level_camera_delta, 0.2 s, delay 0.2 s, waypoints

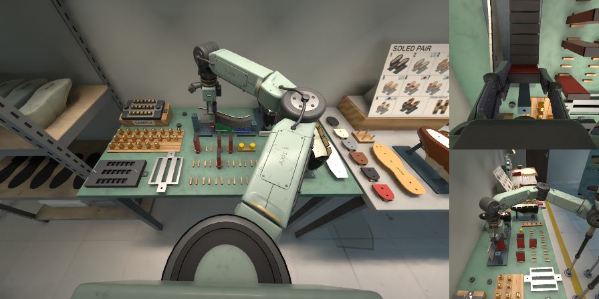R -60 431 570, 0 100 0, 1 0 -100, 50. Base. Head 1 50. Camera 544, 0 77 64, 100 0 0

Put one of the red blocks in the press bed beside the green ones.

R504512500500500500495 B500500500
